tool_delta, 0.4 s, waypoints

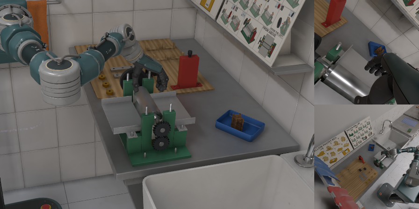R 8 712 1314, 0 100 0, 92 0 39, 64, tips 15 7 124, 21 86 126, 4 87 126, -13 87 122, -28 89 109. Base. Camera 1739, 3 51 86, 100 -6 0

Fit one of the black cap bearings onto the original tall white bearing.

R502501501500500500499t500500500i500500500m500500500r500500500 B500500500
